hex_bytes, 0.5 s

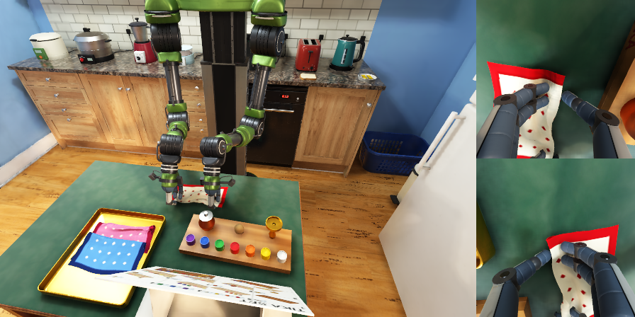R -252 717 622, 0 100 3, 16 -3 99, 14, tips 0 -16 143, 12 16 145, -12 15 146. L -97 717 605, 0 100 2, -10 2 -99, 18, tips 0 18 145, 12 -18 146, -12 -17 146. Base. Camera 1534, 0 63 78, 100 0 0

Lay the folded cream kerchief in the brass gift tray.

8028117FB800800800E968007F781E8007F08138007FC811800800800800800800F158007A37EE80084A7F080084A7ED800800800
